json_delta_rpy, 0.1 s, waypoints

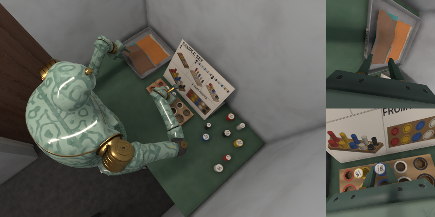R 505 -88 80, 57 0 -82, 0 -100 0, 29. L 445 313 139, 52 -3 -85, 85 -8 52, 45. Base. Camera 149 -416 1164, 21 26 -94, 76 -66 -1

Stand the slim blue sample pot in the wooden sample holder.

{"right": {"position": {"x": 0.3, "y": -0.7, "z": -6.5}, "grip": 0.23}, "left": {"position": {"x": -0.2, "y": -0.5, "z": 0.0}}, "base": {"forward": 0.1, "left": -0.7, "turn_left": 0.0}}
